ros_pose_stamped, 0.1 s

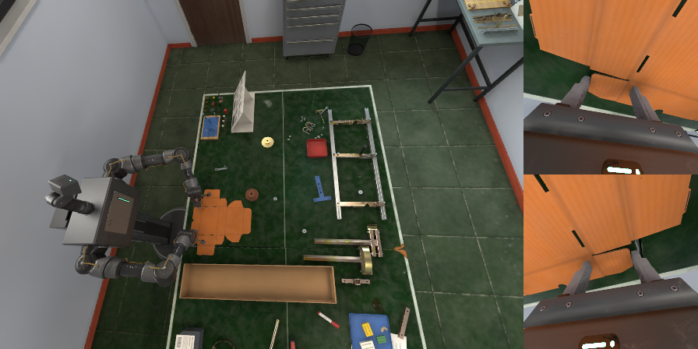R 409 -104 17, -23 4 -97, -13 -99 -1, 71. L 416 160 17, -23 -3 -97, 7 -100 1, 72. Base. Camera 1055 -253 1584, -10 37 -93, 99 0 -10
right_pose: {position: {x: 0.4087, y: -0.1042, z: 0.0166}, orientation: {x: -0.991, y: 0.062, z: 0.118, w: 0.013}}
right_gripper: {position: 0.0711}
left_pose: {position: {x: 0.4156, y: 0.1601, z: 0.0165}, orientation: {x: 0.992, y: 0.035, z: -0.118, w: 0.011}}
left_gripper: {position: 0.0722}
base: {forward: 0.0000, left: 0.0000, turn_left: 0.000}

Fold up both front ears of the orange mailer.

right_pose: {position: {x: 0.4101, y: -0.0984, z: 0.0200}, orientation: {x: -0.981, y: 0.064, z: 0.182, w: 0.017}}
right_gripper: {position: 0.0690}
left_pose: {position: {x: 0.4175, y: 0.1553, z: 0.0199}, orientation: {x: 0.982, y: 0.039, z: -0.183, w: 0.015}}
left_gripper: {position: 0.0700}
